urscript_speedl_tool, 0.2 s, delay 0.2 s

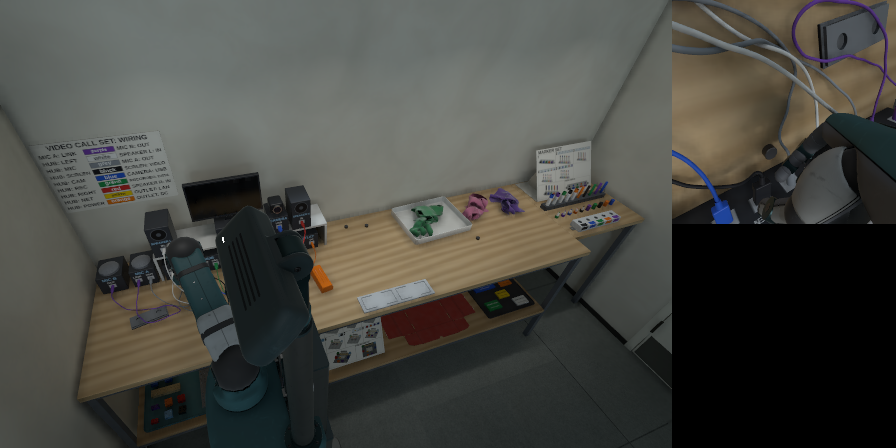R -579 1204 1043, 14 54 83, -75 61 -27, 11, tips 15 28 124, 15 65 125, 6 44 74. Base. Camera 1282, 2 66 75, 100 -3 0

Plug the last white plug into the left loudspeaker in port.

speedl(in_tool([0.021, 0.026, 0.033, 0.00, 0.00, 0.00]), a=5)
rq_move(225)
set_thumb([0.000, 0.000, 0.000])
set_index([0.000, 0.000, 0.000])
set_middle([0.000, 0.000, 0.000])
set_base([0.000, 0.000, 0.00])
